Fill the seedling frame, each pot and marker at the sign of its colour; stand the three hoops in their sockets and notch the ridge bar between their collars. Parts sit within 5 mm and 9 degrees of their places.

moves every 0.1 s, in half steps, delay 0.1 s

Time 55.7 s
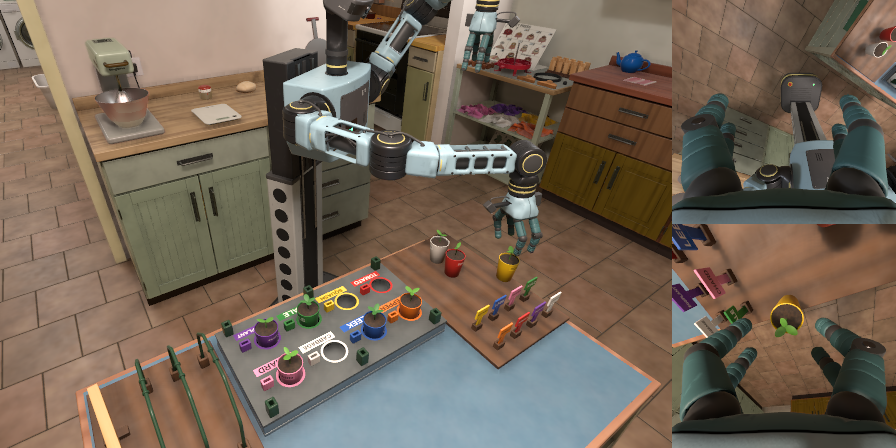C535 R614657456511599493477510597065t519459631i519540631m481540631r481460631e531603464 L602574562500600500454500411111t519566631i519434631m481434631r481566631e568545626

hold
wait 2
R497498500
R497510500t500506500i500495500m500495500r500505500
R496534498
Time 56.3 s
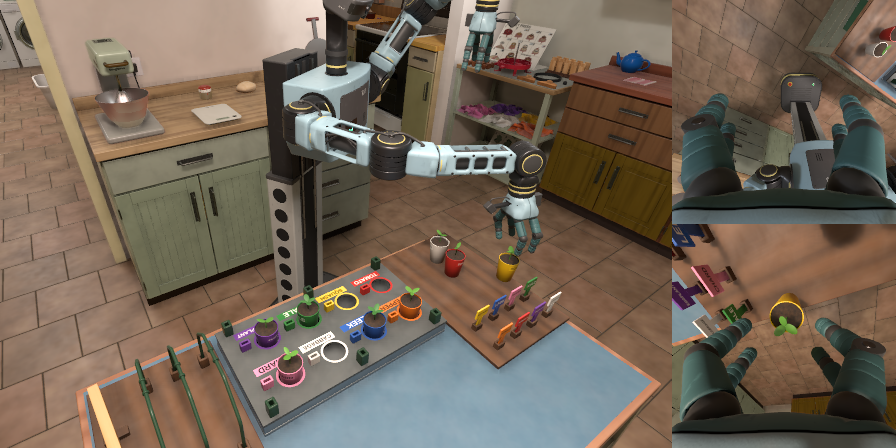C535 R614657456512599492478510597065t519459631i519540631m481540631r481460631e531603464 L602574562500600500454500411111t519566631i519434631m481434631r481566631e568545626

R497558500i500495500m500495500r500505500
R499574498t500505500i500495500m500495500r500505500
R497572500t500505500i500495500m500495500r500505500
R497562500t500505500i500495500m500495500r500505500
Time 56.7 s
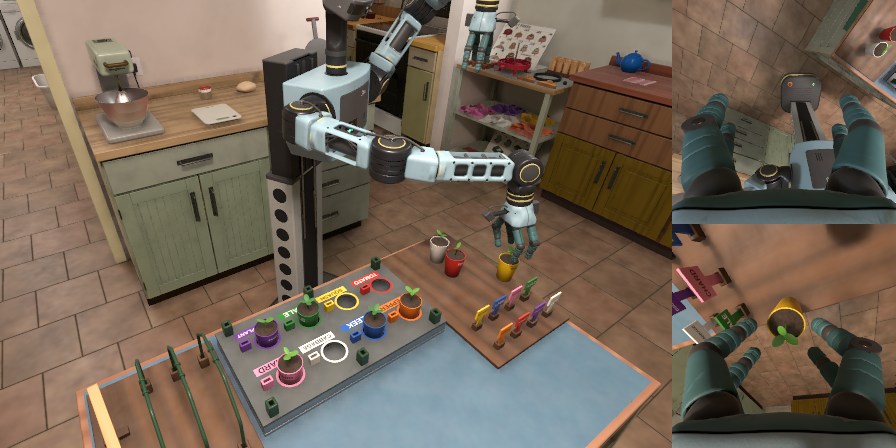C535 R614666455511599492478510597052t519466631i519535631m481535631r481465631e531608465 L602574562500600500454500411111t519566631i519434631m481434631r481566631e568545626

R497544502t500505500i500495500m500495500r500505500
Rt500505500i500495500m500495500r500505500
Rt500505500i500495500m500495500r500505500
Rt500504500i500495500m500495500r500505500
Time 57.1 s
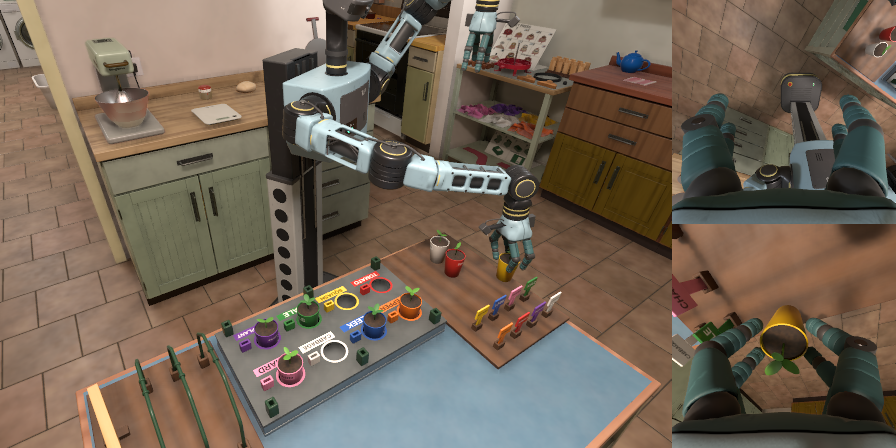C535 R614673455511599492478510597042t519472631i519530631m481530631r481470631e531610466 L602574562500600500454500411111t519566631i519434631m481434631r481566631e568545626

Rt500504500i500494500m500495500r500505500
Rt500499500i500498500m500494500r500505500
Ri500500499m500494500r500505500
Rt500502500i500496499m500497499r500503499
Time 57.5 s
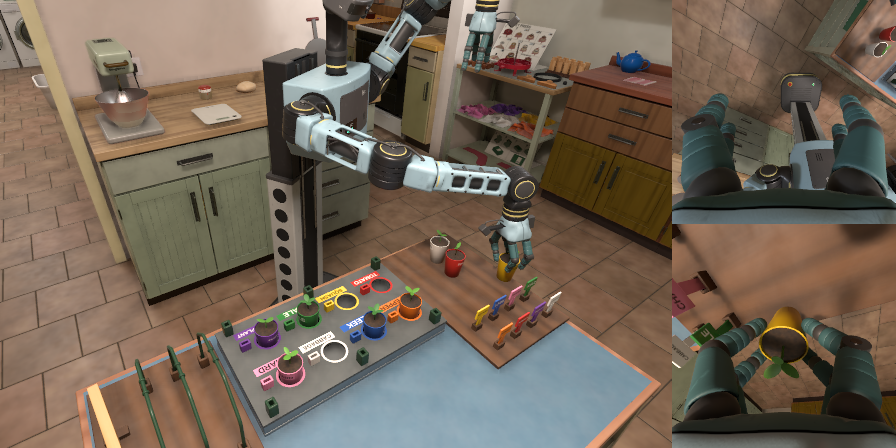C535 R614673455512599492478510597035t519475631i519526632m481525631r481475631e531610466 L602574562500600500454500411111t519566631i519434631m481434631r481566631e568545626

R496498501t500507499i500491498m500492498r500508498
R494498499t500508499i500489498m500491497r500510497
Rm500490497
R494498499
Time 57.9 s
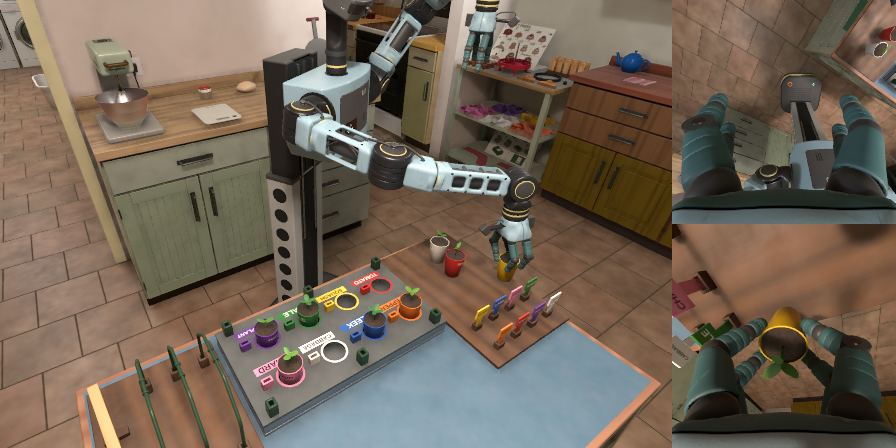C535 R614673455512599492478510597032t519476631i519524631m481523631r481477631e531610466 L602574562500600500454500411111t519566631i519434631m481434631r481566631e568545626

hold
hold
hold
R496472501
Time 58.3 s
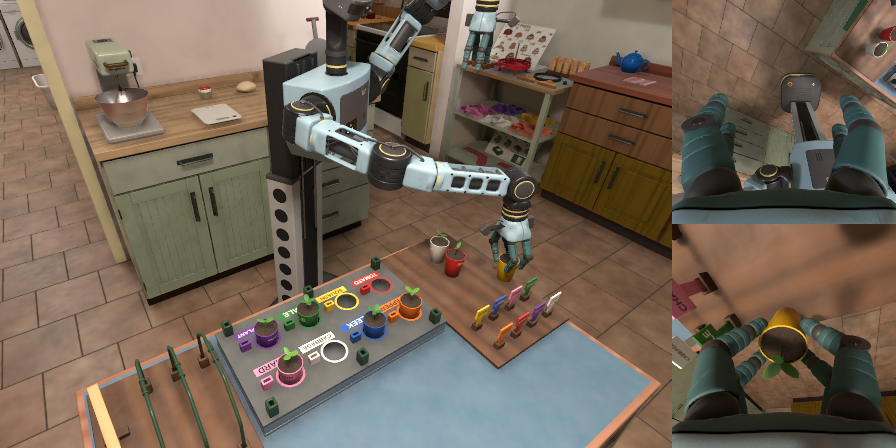C535 R614673455512599492478510597032t519476631i519524631m481523631r481477631e531610466 L602574562500600500454500411111t519566631i519434631m481434631r481566631e568545626

R490444500
R471414494
R445400485
R415404478t499506498i500489497m500490497r500510497
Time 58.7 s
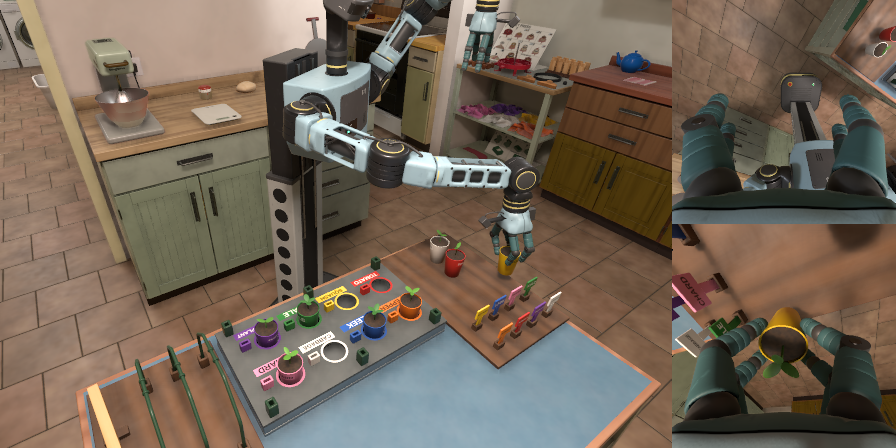C535 R612665454512599492478511597032t519476631i519524631m481523631r481477631e529608463 L602574562500600500454500411111t519566631i519434631m481434631r481566631e568545626

R390418471t499507498i500487497m500489497r500511497
R372442466t499508497i500486495m500487496r500513496
R363460464i500486496
R357478463t500508498
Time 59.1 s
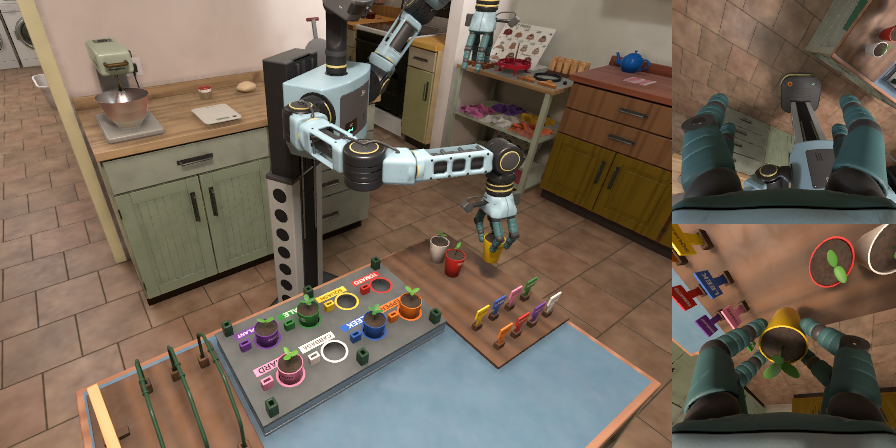C535 R593652449513599492478511597031t519476630i519524631m481523631r481477631e510602447 L602574562500600500454500411111t519566631i519434631m481434631r481566631e568545626

R356490461
R354498462
R354504462
R354506462
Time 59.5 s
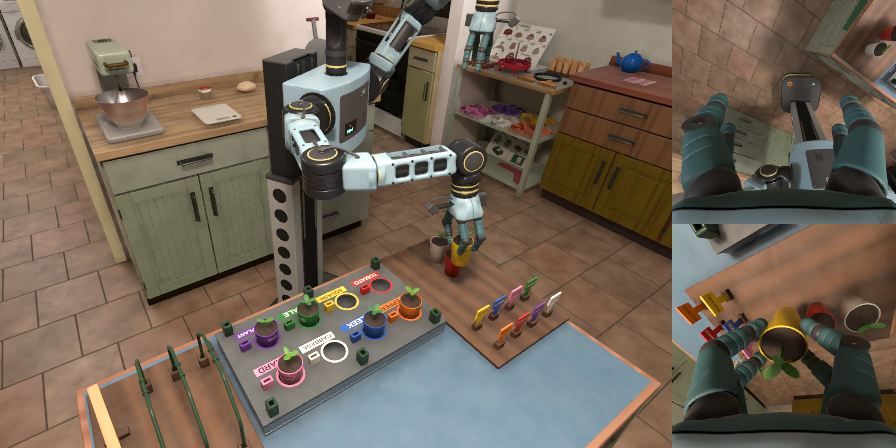C535 R571651443513599492478511597031t519476631i519524631m481523631r481477631e488602439 L602574561500600500454500411111t519566631i519434631m481434631r481566631e568545626

R354508462
R354508462
R355508464
R357508463
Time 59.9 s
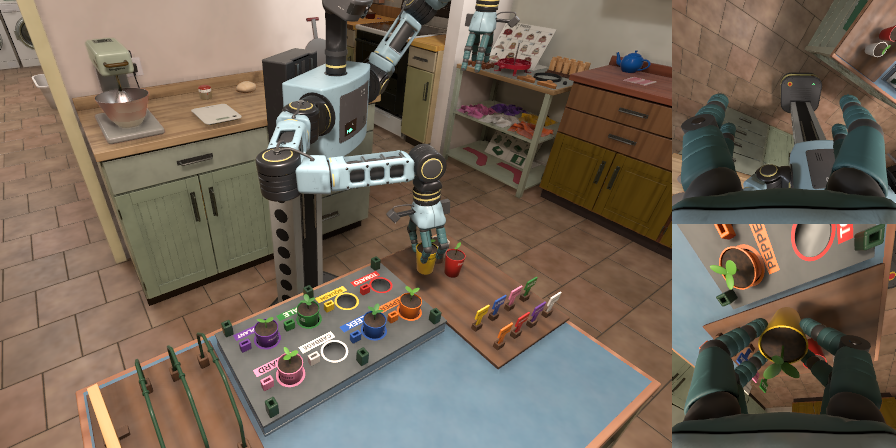C535 R552652437513599492478511597031t519476631i519524631m481523631r481477631e471602439 L602574561500600500454500411111t519566631i519434631m481434631r481566631e568545626

R357508463
R357508463
R357510463e378492556
R359520466e386496565
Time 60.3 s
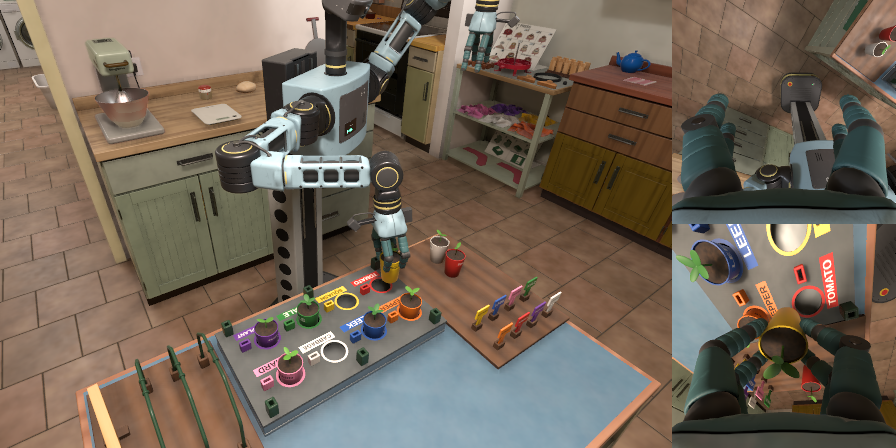C535 R530654431513599492478511597031t519476631i519524631m481523631r481477631e450601444 L602574561500600500454500411111t519566631i519434631m481434631r481566631e569545626

R369532469
R395546475
R427552484
R460540492
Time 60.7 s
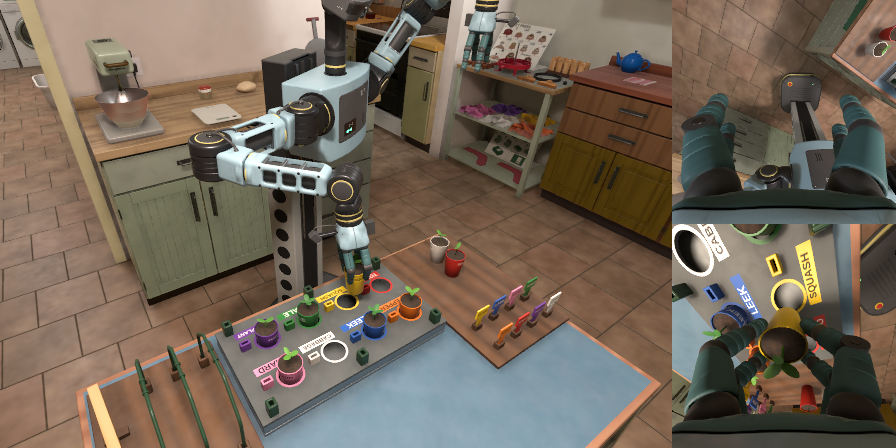C535 R510660426512599492478510597031t519476631i519524631m481523631r481477631e431600456 L602574561500600500454500411111t519566631i519434631m481434631r481566631e569545625

R480522497
hold
R497500502
hold
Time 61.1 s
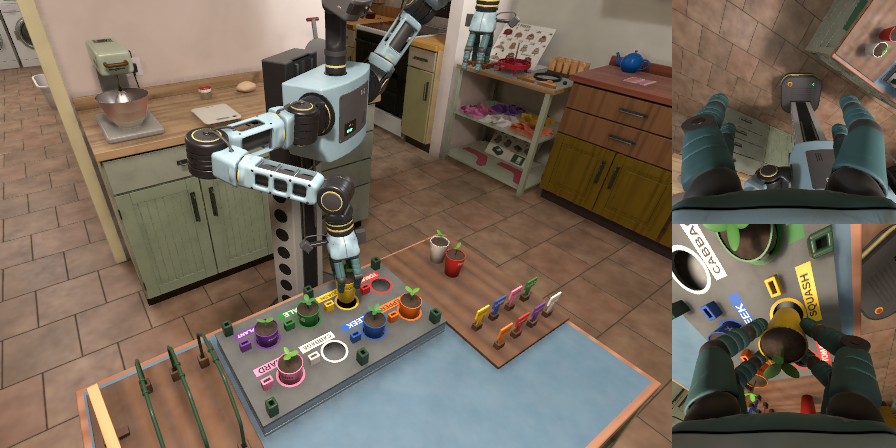C535 R507664425512599492478510597031t519476631i519524631m481523631r481477631e430599457 L602574561500600500454500411111t519566631i519434631m481434631r481566631e569545625

hold
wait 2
R502498503r500512497
hold
hold
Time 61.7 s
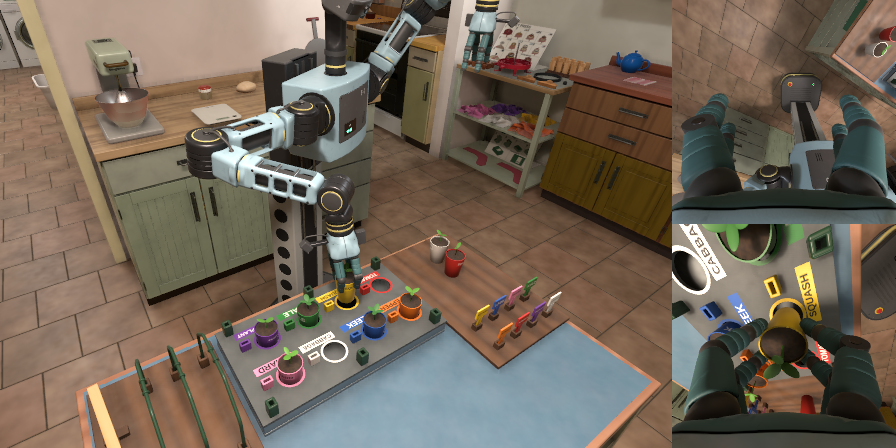C535 R507664425512599492478510597031t519476631i519524631m481523631r481477631e430599457 L602574561500600500454500411111t519566631i519434631m481434631r481566631e569545625

hold
hold
R501514502
R502530503
R502544503
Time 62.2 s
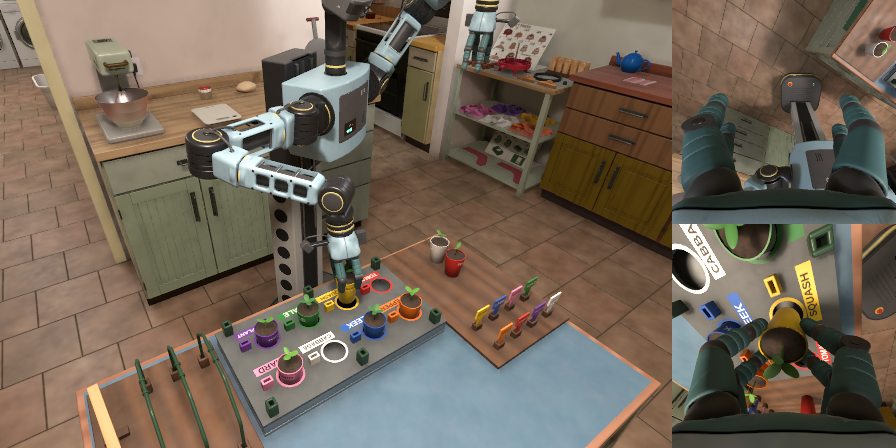C535 R508665425512599492478510597031t519476631i519524631m481523631r481477631e431599456 L602574561500600500454500411111t519566631i519434631m481434631r481566631e569545625

R501550504
R500542503
R498532504
R498518504
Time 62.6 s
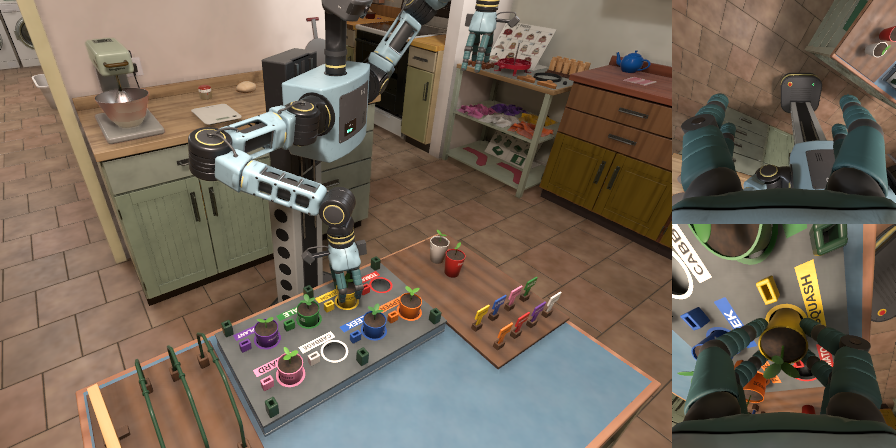C535 R508672425512599492478510597031t519476631i519524631m481523631r481477631e432599455 L602574561500600500454500411111t519566631i519434631m481434631r481566631e569545625

R500508503
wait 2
Rt500506499i500489497m500491498r500509498
R498498501t500502499i500496499m500497499r500503499
R498496501t500499500i500501500m500501500r500499500
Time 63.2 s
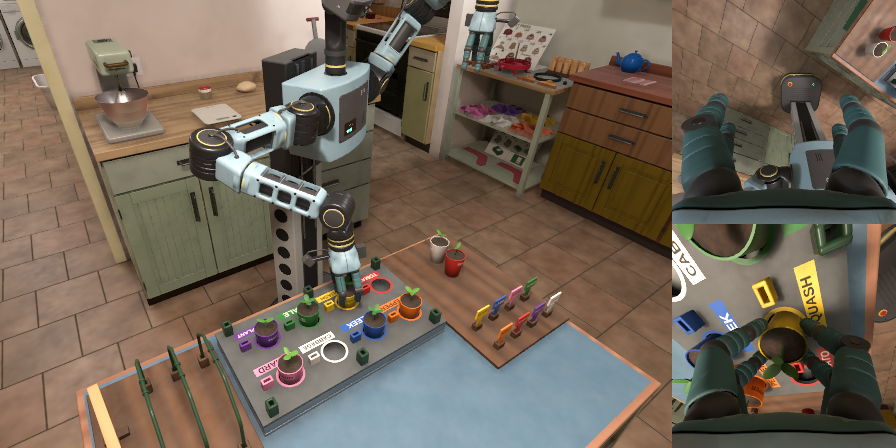C535 R508674425512599492478510597032t519476631i519524631m481523631r481477631e432599455 L602574561500600500454500411111t519566631i519434631m481434631r481566631e569545625

R498494501t500497500i500503500m500503500r500497500
R500490503t500495500i500505500m500505500r500495500
R500484503t500483500i500517500m500518500r500483500
R500464503t500485500
